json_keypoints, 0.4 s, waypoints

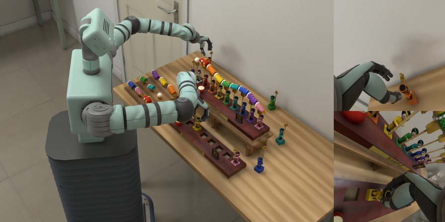R 458 37 99, -25 -24 -94, 95 -22 -20, 14, tips 13 27 104, 20 53 105, 6 54 105. L 589 549 121, 27 -12 -95, -68 -73 -10, 40, tips 13 -13 105, 20 -66 105, 5 -65 105. Base. Camera 196 -1314 1381, 7 74 -67, 99 -10 -2
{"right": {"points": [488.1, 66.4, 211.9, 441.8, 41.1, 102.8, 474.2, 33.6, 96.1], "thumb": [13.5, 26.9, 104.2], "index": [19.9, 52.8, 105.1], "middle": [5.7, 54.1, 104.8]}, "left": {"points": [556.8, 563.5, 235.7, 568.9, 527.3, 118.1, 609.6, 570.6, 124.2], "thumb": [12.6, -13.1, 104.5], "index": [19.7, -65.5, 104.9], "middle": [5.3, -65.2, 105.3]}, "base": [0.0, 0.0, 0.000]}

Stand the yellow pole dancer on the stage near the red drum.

{"right": {"points": [490.7, 75.5, 201.4, 449.5, 44.2, 92.7, 468.9, 39.5, 88.6], "thumb": [13.5, 36.0, 101.2], "index": [19.5, 51.0, 104.6], "middle": [5.3, 46.4, 101.9]}, "left": {"points": [557.1, 562.6, 236.2, 568.7, 526.0, 118.5, 610.1, 569.9, 124.6], "thumb": [12.3, -13.6, 104.6]}, "base": [0.0, 0.3, 0.000]}
